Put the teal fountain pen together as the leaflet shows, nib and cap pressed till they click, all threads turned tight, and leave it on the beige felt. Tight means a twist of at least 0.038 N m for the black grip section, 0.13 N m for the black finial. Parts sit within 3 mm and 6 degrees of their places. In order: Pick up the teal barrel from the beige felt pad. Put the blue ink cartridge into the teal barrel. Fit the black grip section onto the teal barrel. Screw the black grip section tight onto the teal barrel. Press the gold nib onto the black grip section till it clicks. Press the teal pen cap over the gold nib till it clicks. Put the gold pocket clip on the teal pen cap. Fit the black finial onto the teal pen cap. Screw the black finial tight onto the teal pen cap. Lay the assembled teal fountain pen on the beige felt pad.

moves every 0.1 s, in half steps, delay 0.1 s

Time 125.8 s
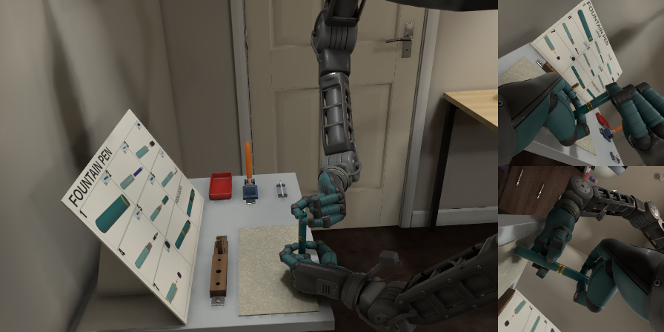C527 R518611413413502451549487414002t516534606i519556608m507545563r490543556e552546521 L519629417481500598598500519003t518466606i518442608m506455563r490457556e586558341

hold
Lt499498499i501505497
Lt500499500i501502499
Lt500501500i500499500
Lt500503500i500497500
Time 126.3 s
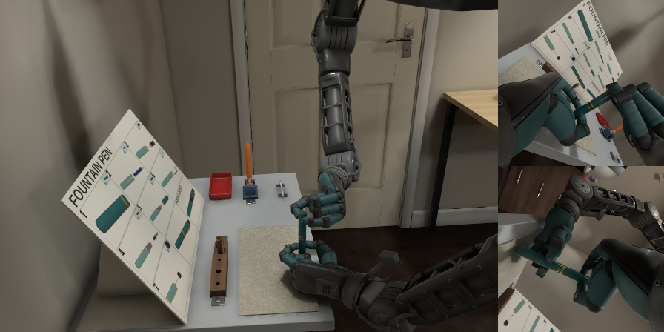C527 R518611413413502451549487414002t516534606i519556608m507545563r490544556e552546521 L519629417481500598598500519004t518467606i519441608m506455563r490457556e586557341

R500500500 Lt499505500i499495500
Lt499509500i499491499m500501505r500502504
Lt499505500i499493499m500500506r500501505
Lt500501500m500500506r500501505
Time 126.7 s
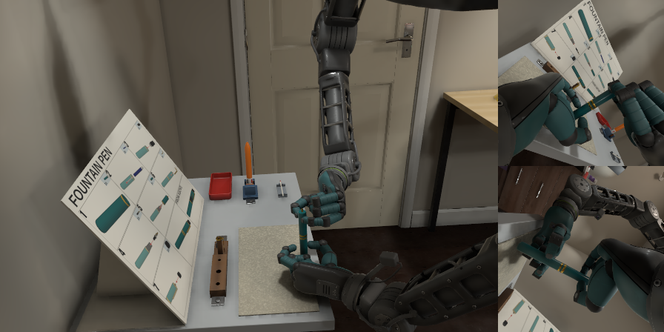C527 R518610413413502451549487414002t516534606i519556608m507545563r490543556e552545521 L519629417481500598598500519012t518472606i518436608m506455564r490458557e586558341

Rt505517490 L501500496i499500500m500500505r500501505
L504500477t500499500i500501500m500501505r500501505
L507496456502500502500
L500482451513502506500
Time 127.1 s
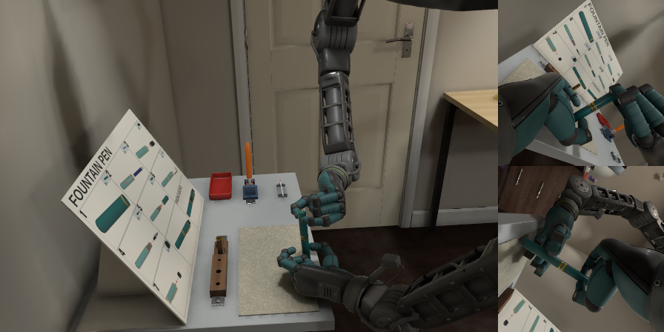C527 R518611413413502451549487414002t518533606i519556608m507545563r490543556e552545521 L520629414481500598598500519014t517474606i517432607m506456573r490459565e586557340

R500498498 L491466457522504513500
R496486501 L482454466531504517500
R492472499 L481452473531504517500
R484470499 L488468486522502511500
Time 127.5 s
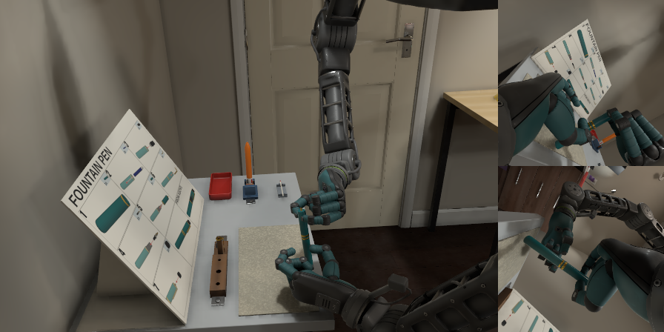C527 R518610413413502451549487414002t519533606i519556608m507545563r490543556e552545522 L518622406484485598598505517014t517474606i517433607m506456574r490459566e583557335

R475476496
R468482493
R470484493
R479488495
